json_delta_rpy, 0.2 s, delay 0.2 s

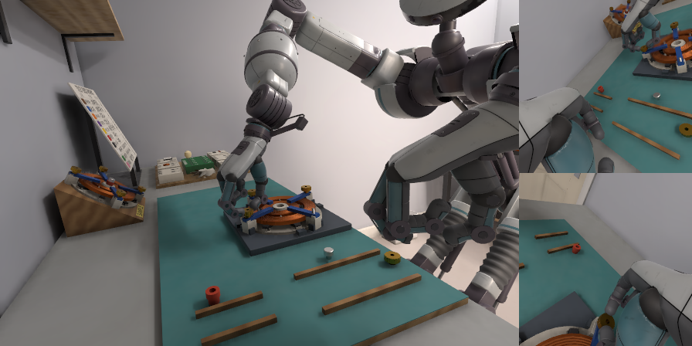R 772 39 70, -1 0 -100, 93 36 -1, 9, tips 25 38 132, 27 78 135, 9 56 79. L 642 389 125, 0 0 -100, -86 51 0, 17, tips 24 -32 133, 26 -84 135, 9 -54 93. Base. Camera 923 626 313, -30 -92 -25, -94 33 -9

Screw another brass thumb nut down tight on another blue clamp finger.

{"right": {"position": {"x": -0.9, "y": -0.7, "z": 0.7}, "rotation": {"roll": 0.0, "pitch": -0.1, "yaw": -22.2}, "grip": 0.00}}
